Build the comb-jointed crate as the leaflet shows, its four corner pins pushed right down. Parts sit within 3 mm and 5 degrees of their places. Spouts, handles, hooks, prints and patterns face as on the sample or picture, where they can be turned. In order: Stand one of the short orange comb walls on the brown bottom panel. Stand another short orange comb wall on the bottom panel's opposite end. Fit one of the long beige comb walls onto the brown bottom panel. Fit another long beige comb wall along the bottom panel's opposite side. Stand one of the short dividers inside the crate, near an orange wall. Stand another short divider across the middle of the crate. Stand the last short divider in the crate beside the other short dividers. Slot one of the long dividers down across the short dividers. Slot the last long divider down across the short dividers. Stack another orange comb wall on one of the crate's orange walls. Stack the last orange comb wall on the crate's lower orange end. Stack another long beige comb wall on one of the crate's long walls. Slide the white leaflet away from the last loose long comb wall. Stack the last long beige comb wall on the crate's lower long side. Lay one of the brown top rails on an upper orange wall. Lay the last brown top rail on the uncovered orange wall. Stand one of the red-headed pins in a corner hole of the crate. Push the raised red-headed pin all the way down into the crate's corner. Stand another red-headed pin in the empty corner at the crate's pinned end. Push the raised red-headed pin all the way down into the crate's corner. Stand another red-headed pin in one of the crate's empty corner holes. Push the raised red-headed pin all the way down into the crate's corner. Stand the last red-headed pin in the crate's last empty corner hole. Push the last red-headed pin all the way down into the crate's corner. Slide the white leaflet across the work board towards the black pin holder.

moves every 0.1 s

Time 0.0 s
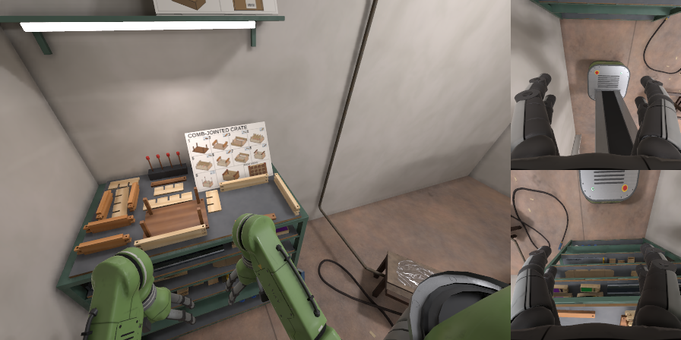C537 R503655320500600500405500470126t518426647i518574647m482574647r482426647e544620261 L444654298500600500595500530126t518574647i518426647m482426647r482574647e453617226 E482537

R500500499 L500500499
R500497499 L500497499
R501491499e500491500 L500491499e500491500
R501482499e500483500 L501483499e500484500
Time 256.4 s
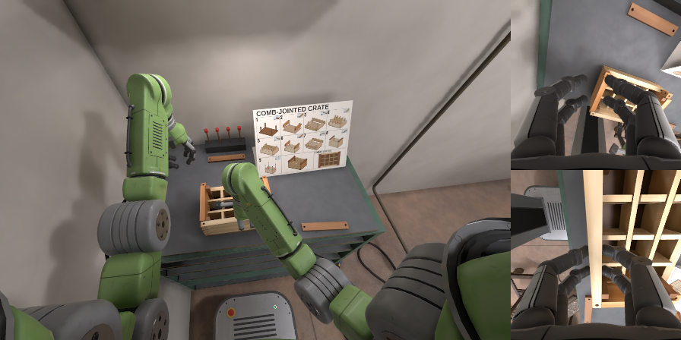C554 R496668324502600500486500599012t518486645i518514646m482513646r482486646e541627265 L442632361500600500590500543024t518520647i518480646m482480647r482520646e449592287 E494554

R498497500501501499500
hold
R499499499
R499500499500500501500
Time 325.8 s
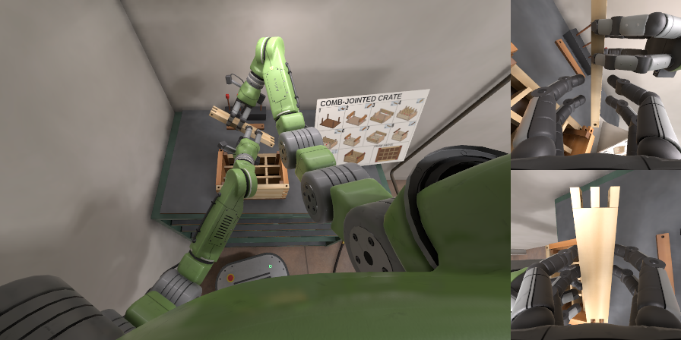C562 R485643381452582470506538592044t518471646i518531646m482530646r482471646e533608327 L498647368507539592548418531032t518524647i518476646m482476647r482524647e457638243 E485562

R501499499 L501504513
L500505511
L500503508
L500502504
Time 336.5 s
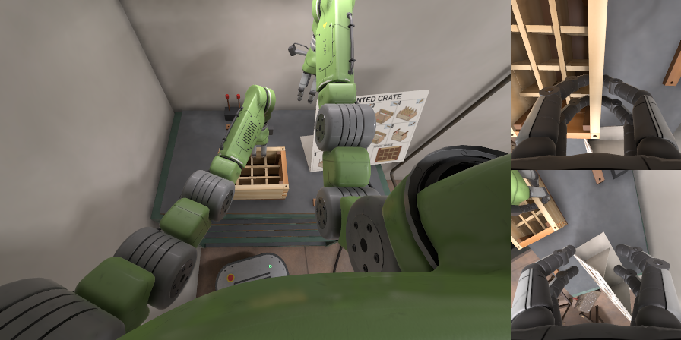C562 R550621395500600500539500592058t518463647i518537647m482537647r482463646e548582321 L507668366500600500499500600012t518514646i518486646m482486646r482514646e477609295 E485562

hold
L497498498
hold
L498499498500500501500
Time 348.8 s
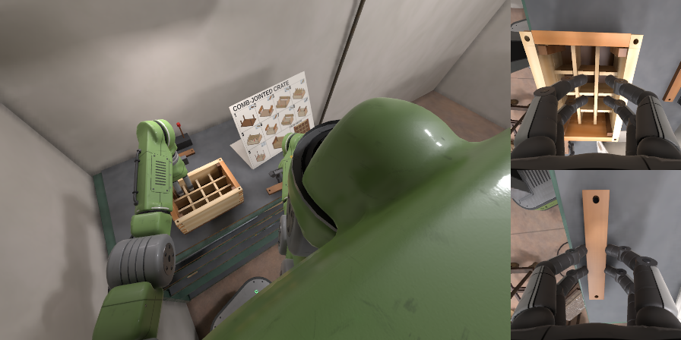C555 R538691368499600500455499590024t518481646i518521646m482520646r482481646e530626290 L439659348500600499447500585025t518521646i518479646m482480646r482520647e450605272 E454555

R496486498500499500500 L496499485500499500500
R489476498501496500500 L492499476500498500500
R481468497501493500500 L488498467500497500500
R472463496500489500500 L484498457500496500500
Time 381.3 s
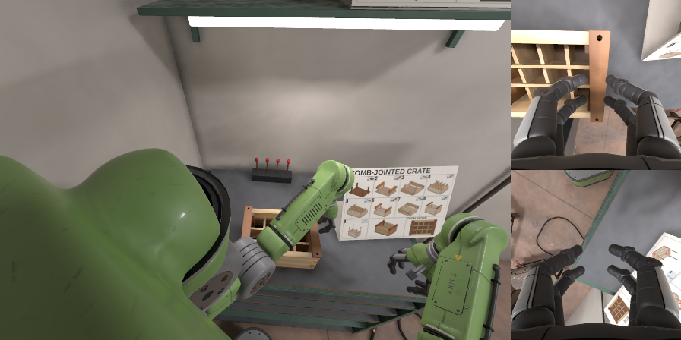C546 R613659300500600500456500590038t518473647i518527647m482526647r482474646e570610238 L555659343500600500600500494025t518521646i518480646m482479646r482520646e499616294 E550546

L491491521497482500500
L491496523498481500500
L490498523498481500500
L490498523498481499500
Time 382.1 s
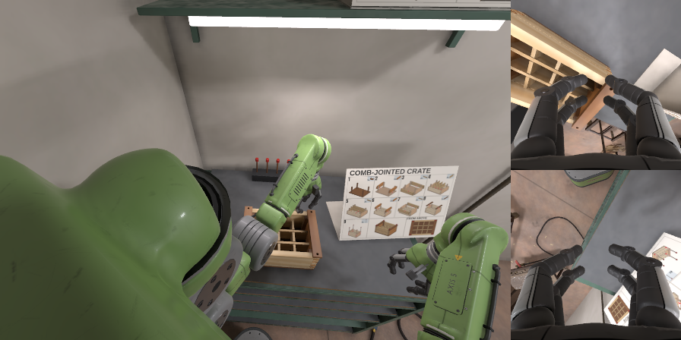C546 R613659300500600500456500590038t518473647i518527647m482526647r482474646e570610238 L548656362503600493589500545025t518521647i518480646m482479646r482520646e501614307 E550546

L490498522498481499500
L491498522498480499500
L491498522499481498500
L490497522499481498500
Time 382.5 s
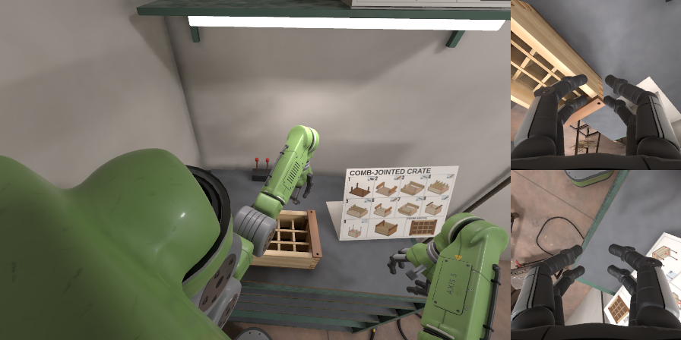C546 R613659300500600500456500590038t518473647i518527647m482526647r482474646e569610238 L544656371507599491573501568025t518521647i518480646m482479646r482520646e501614314 E550546

L490497522499481498500
L490497522499481498500
L490498522499481498500
L490498522499481498500
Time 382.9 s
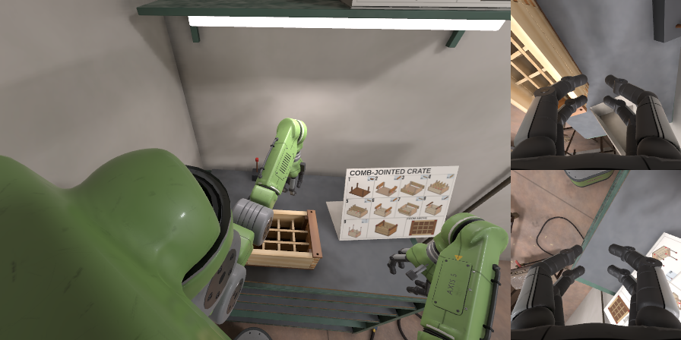C546 R613659300500600500456500590038t518473647i518527647m482526647r482474646e570610238 L540655383513599492548501588025t518521647i518480646m482479646r482520646e500615320 E550546

L491497521500481498500
L491497521500481498500
L490497521500480497500
L490497521500480497500
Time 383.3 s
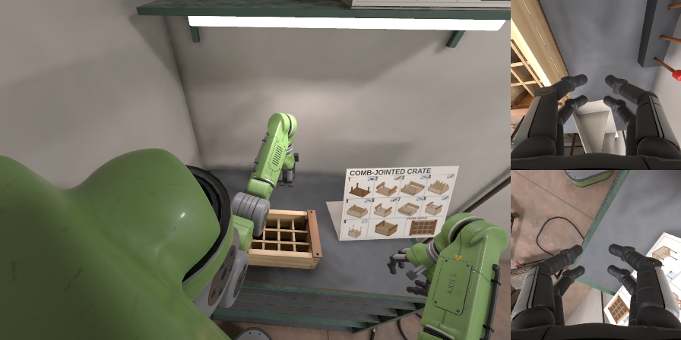C546 R613659300500600500456500590038t518473647i518527647m482526647r482474646e570610238 L537654391518598494525501597025t518521647i518480646m482479646r482520646e499615326 E550546

L491498521500481497500
L491498521500481498500
L491497521501481498500
L490497521501481497500
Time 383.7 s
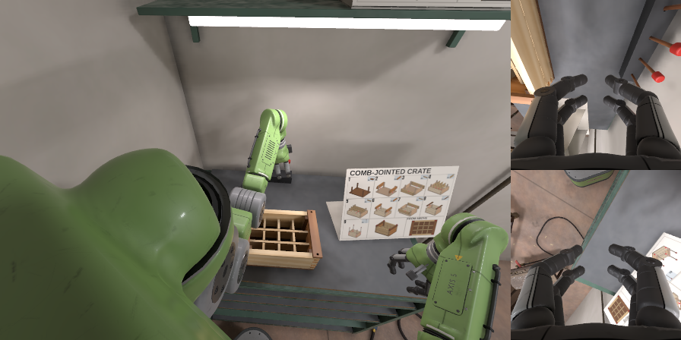C546 R613659300500600500456500590038t518473647i518527647m482526647r482474646e570610238 L533654402523597500493501600025t518521647i518480646m482479646r482520646e497616331 E550546

L490497521501481497500
L490497522501481498500
L491497521501481498500
L491498521502481497500
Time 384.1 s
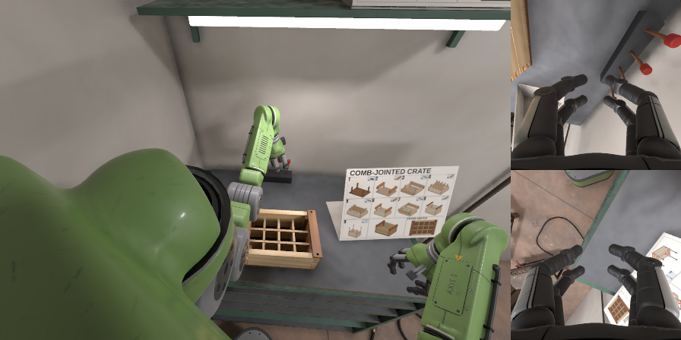C546 R613659300500600500456500590038t518473647i518527647m482526647r482474646e570610238 L529653413525597507466502594025t518521647i518480646m482479646r482520646e495615336 E550546

L491497521502480497500
L491497521502480498500
L491497521502481498500
L491497520502481498500
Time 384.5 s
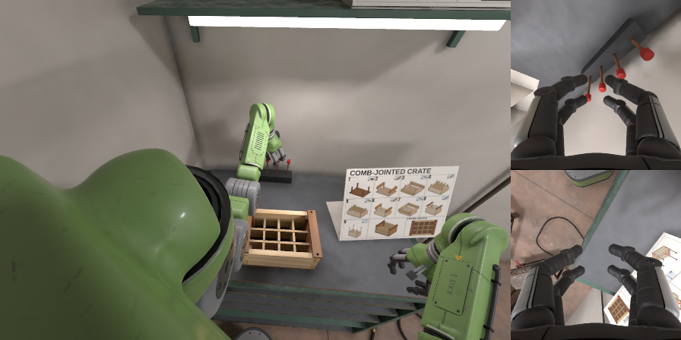C546 R613659300500600500456500590038t518473647i518527647m482526647r482474646e570610238 L525653423525595517441501581025t518521647i518480646m482479646r482521646e494614339 E550546

L491497520502481498500
L493498519502483498500
L493501516502485499500
L495505511502489499500
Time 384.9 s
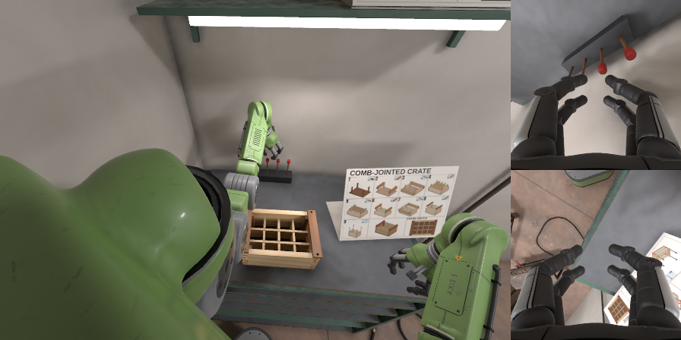C546 R613659300500600500456500590038t518473647i518527647m482526647r482474646e570610238 L523652431523594524424502565025t518521647i518480646m482479646r482521646e493612342 E550546

L497507505502493500500
L498504501501497500500
hold
hold
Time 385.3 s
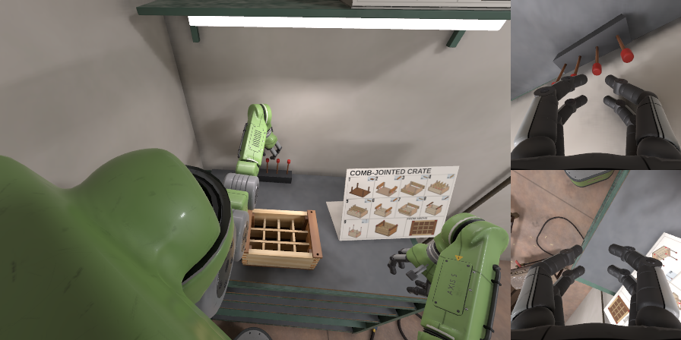C546 R613659300500600500456500590038t518473647i518527647m482526647r482474646e570610237 L521655434521594527419502558025t518521647i518480646m482479646r482521646e493612342 E550546

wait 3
L501498498
hold
L500498498
hold
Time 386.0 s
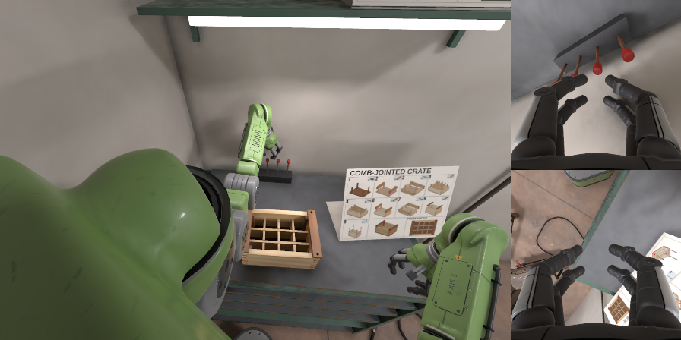C546 R613659300500600500456500590038t518473647i518527647m482526647r482474646e570610238 L521655433521594527419501558025t518521647i518480646m482479646r482521646e493612342 E550546

hold
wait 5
L499505498501499500500
L499511498
L499514498
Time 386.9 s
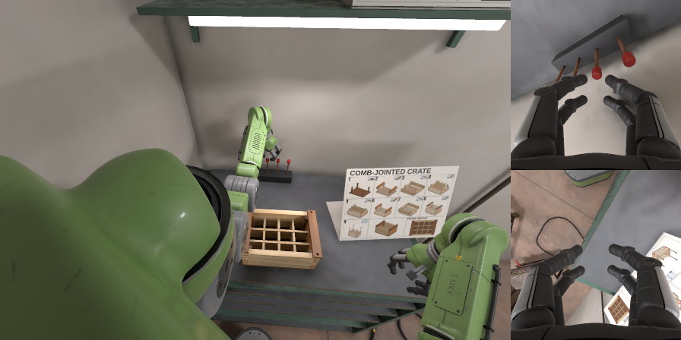C546 R613659300500600500456500590038t518473647i518527647m482526647r482474646e570610238 L521658433521594528418501558025t518521647i518480646m482479646r482521646e493614341 E550546

L500512499
L500507499
hold
hold
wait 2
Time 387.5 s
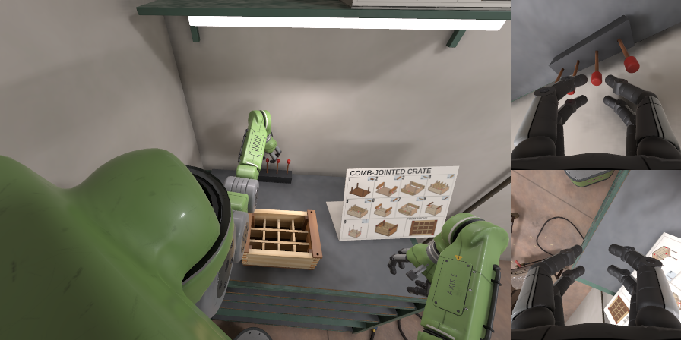C546 R613659300500600500456500590038t518473647i518527647m482526647r482474646e570610238 L521661434521594528418501558025t518521647i518480646m482479646r482521646e493615341 E550546

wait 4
Lt500498500i500501500m500501500r500498500
L499499498t500495500i500504500m500504500r500495500
Lt500495500
Lt500495500i500504500m500504500r500495500
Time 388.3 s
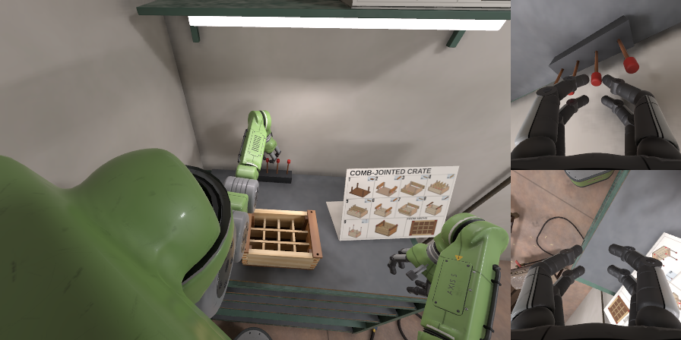C546 R613659300500600500456500590038t518473647i518527647m482526647r482474646e570610238 L521661434521594528418501558017t518516647i518483646m482482646r482516646e493615341 E550546

Lt500495500i500504500m500504500r500495500
Lt500495500i500504500m500504500r500495500
Lt500499500i500499500m500504500r500495500
Lt500501500m500504500r500495500
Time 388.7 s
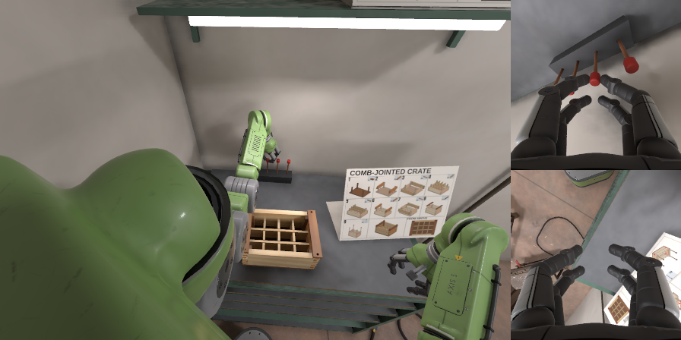C546 R613659300500600500456500590038t518473647i518527647m482526647r482474646e570610238 L521661434521594528418501558014t518513647i518483647m482487646r482511647e493615341 E550546

Lm500504500r500495500
Lm500504500r500495500
Lm500504500r500495500
Lm500504500r500497500
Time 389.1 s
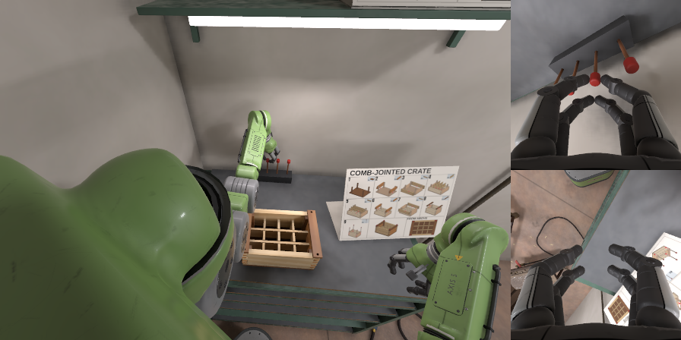C546 R613659300500600500456500590038t518473647i518527647m482526647r482474646e570610238 L521661434521594528418501558015t518514647i518483646m482491647r482505647e493615341 E550546

Lm500505500
Lt500499500m500503500
Lt500492497i500510497m500509496r500489495
Lt500497499i500501500m500503499r500498499
Lt500497499i500503499m500505498r500495498
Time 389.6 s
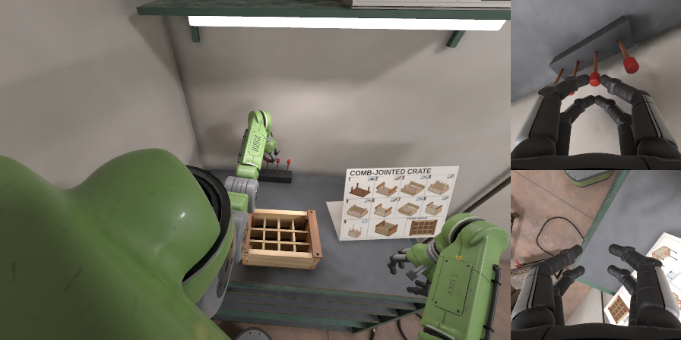C546 R613659300500600500456500590038t518473647i518527647m482526647r482474646e570610238 L521661434521594528418501558012t518512646i518484646m482493647r482505647e493615341 E550546

Lt500491496i500513495m500515493r500485493
Lt500485493i500523489m500524487r500476486
Lt500483492i500526488m500527485r500473484
Lt500483492m500526485
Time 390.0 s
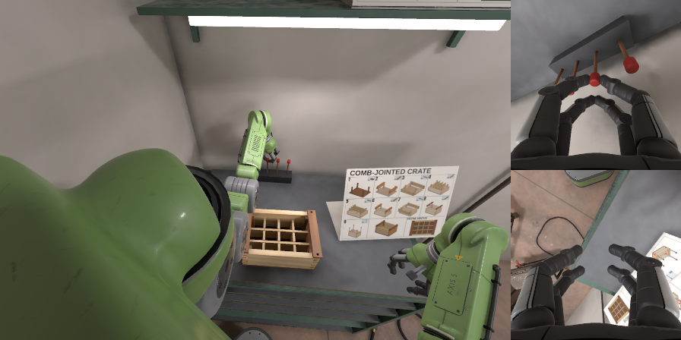C546 R613659300500600500456500590038t518473647i518527647m482526647r482474646e570610238 L521661434521594528418501558009t518511646i518486646m482494646r482504647e493615341 E550546

Li500524489r500474484
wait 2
L500492498
L500483498
L500470499
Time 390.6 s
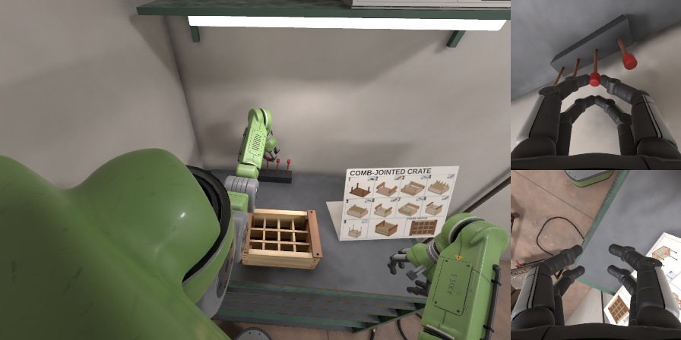C546 R613659300500600500456500590038t518473647i518527647m482526647r482474646e570610237 L521658434521594528418501558009t518511646i518486646m482494646r482504646e493614341 E550546

L500461496
L505458484500501500500
L510461469500503500500
L514471456500504500500
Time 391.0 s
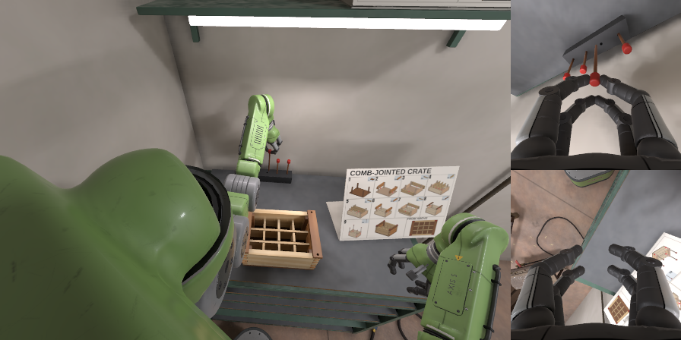C546 R613659300500600500456500590038t518473647i518527647m482526647r482474646e570610237 L523642428521594528419501559009t518511646i518486646m482494646r482504646e494612339 E550546

L517481448500504500500
L519488445499505500500
L519490445499505500500
L519490445499505500500
